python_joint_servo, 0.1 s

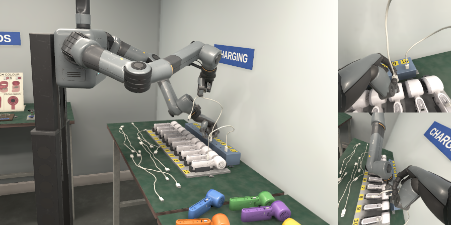R joints 60 43 -43 93 93 -78 -26, 585 -42 342, -10 -1 -99, 15 99 -3, 0, tips 18 38 108, 24 50 109, 6 45 63, -14 43 56. L joints 64 36 -97 82 21 -50 137, 662 40 113, 18 -36 -91, -86 -50 3, 0, tips 17 -34 108, 24 -53 109, 6 -45 64, -13 -42 57. Torso joints 795. Base. Camera 439 -1430 627, 1 97 -25, 100 1 5
right.servo_j([1.042, 0.751, -0.754, 1.620, 1.627, -1.355, -0.455])
right.gripper.move(0.000)
right.move_thumb(0.018, 0.038, 0.108)
right.move_index(0.024, 0.050, 0.109)
right.move_middle(0.006, 0.045, 0.063)
right.move_ring(-0.014, 0.043, 0.056)
left.servo_j([1.109, 0.629, -1.699, 1.430, 0.367, -0.877, 2.393])
left.gripper.move(0.000)
left.move_thumb(0.017, -0.034, 0.108)
left.move_index(0.024, -0.053, 0.109)
left.move_middle(0.006, -0.045, 0.064)
left.move_ring(-0.013, -0.042, 0.057)
torso.move(0.795)
base.move(0.000, 0.000, 0.000)

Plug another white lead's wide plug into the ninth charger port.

right.servo_j([1.070, 0.703, -0.777, 1.532, 1.594, -1.328, -0.468])
right.move_thumb(0.021, 0.055, 0.098)
right.move_index(0.023, 0.036, 0.098)
right.move_middle(0.006, 0.045, 0.064)
right.move_ring(-0.013, 0.042, 0.056)
left.servo_j([1.115, 0.555, -1.700, 1.248, 0.422, -0.803, 2.356])
left.move_thumb(0.020, -0.050, 0.100)
left.move_index(0.023, -0.039, 0.099)
